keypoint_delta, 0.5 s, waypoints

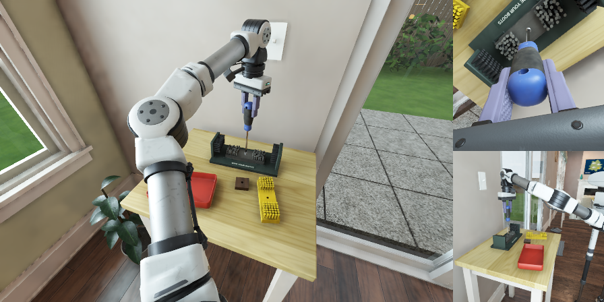R 79 284 575, 1 100 1, -71 0 70, 32. Base. Head -14 38. Camera 503, 0 62 78, 100 0 0

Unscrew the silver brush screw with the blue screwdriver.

R501500498447500497553500503 B500500500 E501500
